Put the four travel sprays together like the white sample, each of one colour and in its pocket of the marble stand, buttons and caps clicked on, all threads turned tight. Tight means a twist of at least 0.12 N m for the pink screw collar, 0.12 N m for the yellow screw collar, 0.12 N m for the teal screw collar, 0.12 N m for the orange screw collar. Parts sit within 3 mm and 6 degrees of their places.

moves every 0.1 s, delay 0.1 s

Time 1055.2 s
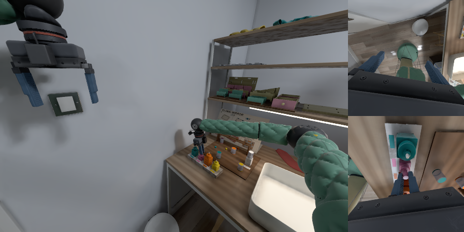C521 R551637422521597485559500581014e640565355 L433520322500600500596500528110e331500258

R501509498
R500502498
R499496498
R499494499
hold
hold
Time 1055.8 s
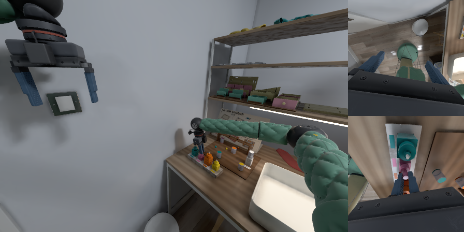C521 R551637421521596484559501581014e639565354 L433520321500600500596500528110e331500257

hold
hold
hold
R500499499
hold
hold
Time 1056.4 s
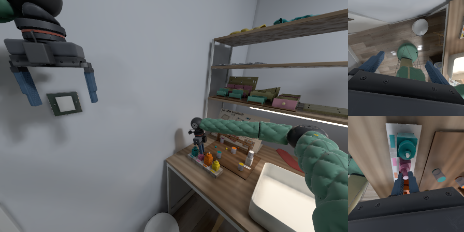C521 R551636421521596484559500581014e640565354 L433520321500600500596500528110e331500257

hold
R499500499e492499506
R499502499500500500520
hold
hold
hold
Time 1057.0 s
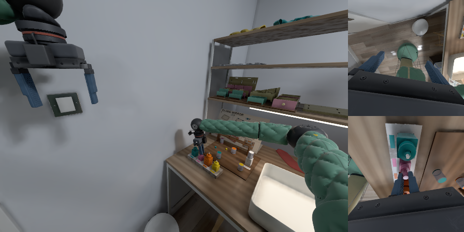C521 R551638421521597484559500581017e639565354 L433520321500600500596500528110e331500257

hold
hold
R500499498505500505500
R499500499509500511500
R498500500510500514500
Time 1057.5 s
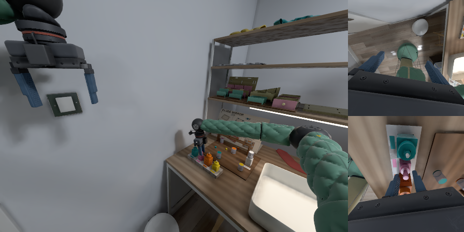C521 R551638421516598489559500581034e641565353 L433521321500600500596500528110e331500257

R496500501510501514500
R497507501507502509500
R497512500502503503500
R498512500500504500500
R499508499500504500500
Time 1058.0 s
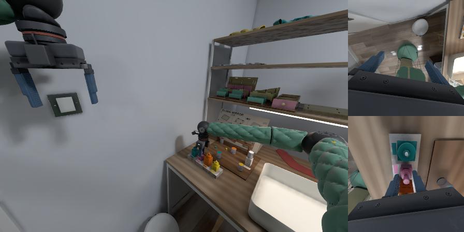C521 R549642422500600499561500579034e649569346 L433520321500600500596500528110e330500257

hold
R500499498
hold
hold
R499499499500500500484
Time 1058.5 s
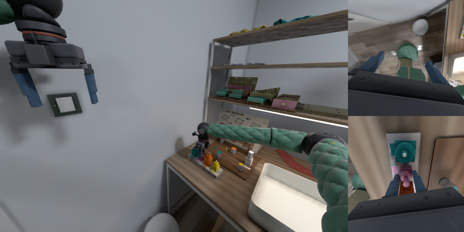C521 R550644422500600500564500577034e649570346 L433520321500600500596500528110e330500257

hold
R500498499
hold
R500498499500501500500
R499499499500507500500
R499500499501512500500
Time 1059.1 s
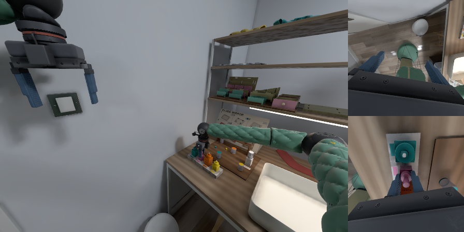C521 R550644422500600499564500577026e649570346 L433520321500600500596500528110e330500257

R500500499501509499500
R500500498
hold
hold
R500500498499510500500e496499504
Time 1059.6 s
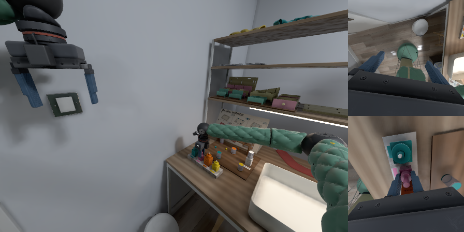C521 R550644422500600500572499570026e649570346 L433521321500600500596500528110e331500257

R500500498499517500500
R499500499500513500500
R499500499
R500500499500501500490
hold
hold
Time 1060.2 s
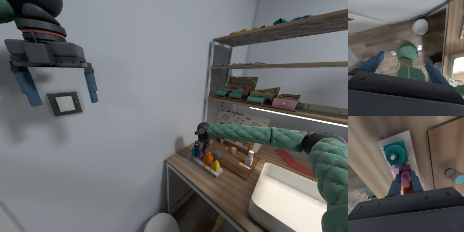C521 R550644422500600500582500558025e649569346 L433520321500600500596500528110e331500257

hold
hold
R499500498500509500500
R499500498500516500500
R499500499500513500500
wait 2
